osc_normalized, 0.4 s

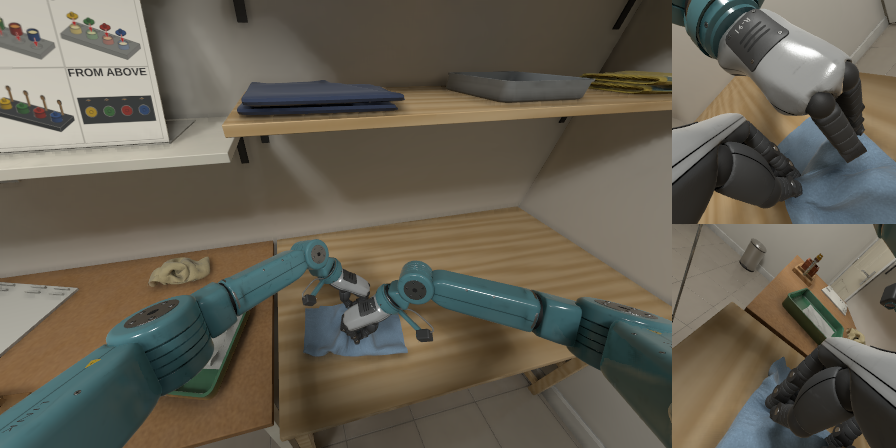R 392 -123 72, 0 3 -100, 16 99 3, 0, tips 12 42 123, 22 47 125, 3 50 125. L 473 -138 74, -1 -2 -100, 17 99 -2, 0, tips 15 -40 125, 21 -51 126, 4 -48 124. Base. Head -12 38. Camera 147 -18 632, 77 -16 -62, -21 -98 0

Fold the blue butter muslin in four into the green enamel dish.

[0.000, 0.000, 0.006, 0.000, 0.000, 0.000, 1.00, 0.000, 0.000, 0.000, 0.000, 0.000, 0.000, 0.006, -0.006, 0.000, -0.001, 0.002, 0.006, 0.000, 0.000, 0.000, 1.00, 0.000, 0.000, 0.000, 0.000, 0.000, 0.000, 0.000, 0.000, 0.000, 0.000, 0.000, 0.000, 0.000, 0.000]
